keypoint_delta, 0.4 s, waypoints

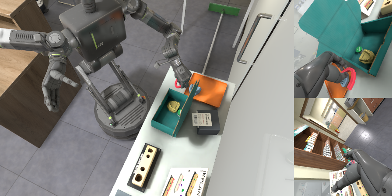R -324 613 376, 65 10 -76, -73 36 -58, 96, tips 15 -12 123, 21 106 124, 4 106 125, -13 107 122, -28 104 102. L 147 1022 681, 14 99 0, -54 8 84, 7, tips 15 -34 125, 24 -56 125, 6 -56 125, -10 -42 56, -22 -42 51. Base. Camera 1135, -5 86 51, 100 5 0

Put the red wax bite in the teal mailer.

R500501499 L426503357491501492475503499t502488497i499507497m500506497r500500500l501501500 B500500500
